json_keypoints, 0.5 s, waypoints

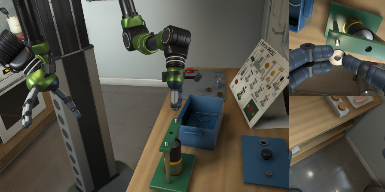R 455 -357 333, 67 -24 -71, 1 -95 32, 126, tips 0 -75 146, 12 74 147, -12 74 147. L 584 4 233, 1 -5 -100, 60 -80 4, 11, tips 0 15 129, 12 -13 131, -12 -14 131. Base. Camera 1101 -580 707, -67 58 -47, 69 72 -9
{"right": {"points": [375.6, -328.4, 417.6, 455.1, -287.6, 309.2, 455.9, -425.9, 356.1], "thumb": [0.0, -74.9, 145.6], "index": [11.5, 73.7, 146.7], "middle": [-11.5, 73.7, 146.7]}, "left": {"points": [583.3, 9.8, 352.8, 593.2, -8.3, 233.5, 574.8, 16.6, 232.3], "thumb": [0.0, 15.0, 129.3], "index": [11.5, -12.6, 131.5], "middle": [-11.5, -13.8, 131.5]}, "base": [0.0, 0.0, 0.000]}

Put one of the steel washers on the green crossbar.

{"right": {"points": [375.4, -327.7, 418.1, 454.8, -286.6, 309.7, 455.7, -425.1, 356.4], "index": [11.5, 73.6, 146.8], "middle": [-11.5, 73.6, 146.7]}, "left": {"points": [583.8, 8.9, 346.3, 591.0, -5.3, 227.0, 579.1, 10.8, 226.0], "thumb": [0.0, 12.0, 127.6], "index": [11.5, -10.4, 130.6], "middle": [-11.5, -9.8, 129.4]}, "base": [-0.1, 0.1, 0.000]}
